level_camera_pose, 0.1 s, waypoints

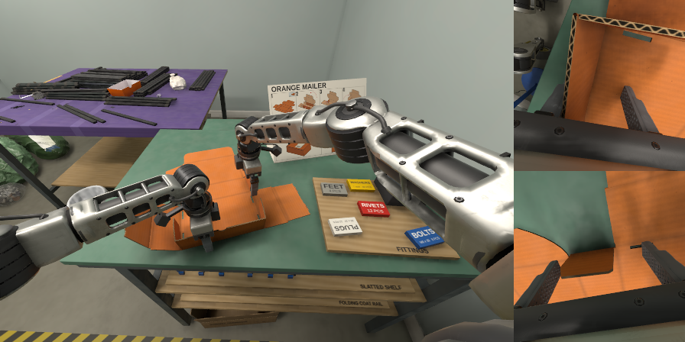R -27 485 489, -3 99 10, 29 11 -95, 109. L -139 511 286, 1 100 -6, -28 7 96, 61. Base. Head -15 43. Camera 528, 0 67 74, 100 0 0
R493621372497599510529511405109 L465628322501600494472507596061 B500500500 E500500

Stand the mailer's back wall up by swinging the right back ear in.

R495619369498600507529507404109 L465632321503599490472510595063 E501499
